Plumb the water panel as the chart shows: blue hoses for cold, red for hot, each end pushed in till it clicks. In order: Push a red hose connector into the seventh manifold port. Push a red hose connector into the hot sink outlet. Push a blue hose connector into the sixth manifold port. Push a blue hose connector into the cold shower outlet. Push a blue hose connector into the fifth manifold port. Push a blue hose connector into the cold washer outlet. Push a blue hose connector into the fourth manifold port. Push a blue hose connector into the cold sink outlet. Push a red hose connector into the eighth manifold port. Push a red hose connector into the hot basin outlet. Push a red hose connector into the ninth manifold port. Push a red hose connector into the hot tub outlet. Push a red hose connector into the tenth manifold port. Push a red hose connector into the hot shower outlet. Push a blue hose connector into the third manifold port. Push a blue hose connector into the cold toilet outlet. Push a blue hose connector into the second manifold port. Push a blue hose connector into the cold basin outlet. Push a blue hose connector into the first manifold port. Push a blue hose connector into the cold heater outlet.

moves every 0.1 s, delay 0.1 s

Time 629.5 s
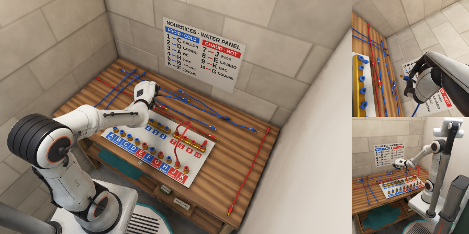C554 R464719439539578549471460587001t525550655i526581657m509564589r485562579l468560572e423609310

R487519511503502489500
R498524505500505486500
R509527497497508483500
R519532488493510481500
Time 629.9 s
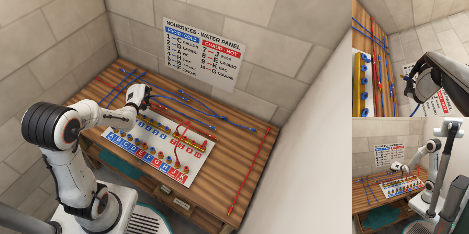C554 R459727443553569549469462587001t525550655i526581657m509564589r485562579l468560572e425611322

R526534479490511481500
R530535474489512481500
R531533472488512483500
R528528475489510487500
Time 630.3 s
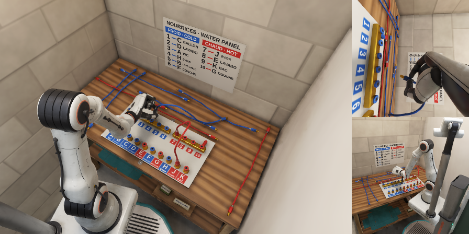C554 R470741435577556531475482595001t525550655i526581657m509564589r485562579l468560572e426615338

R523523481492507491500
R516517488495504494500
R509510495
R504505499
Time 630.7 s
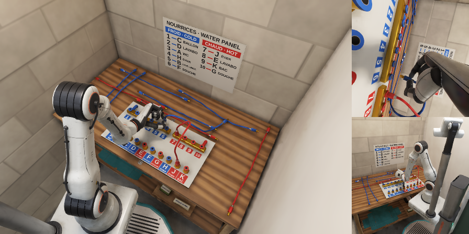C554 R481751426587546516484497599001t525550655i526581657m509564589r485562579l468560572e428621349

Rt503521488i504481488
Rt502517491i503484491m500501498r500500499l501500499
Rt502513494i502489494m500501497r500501498
Rt501510495i501492495m500500499r500500499
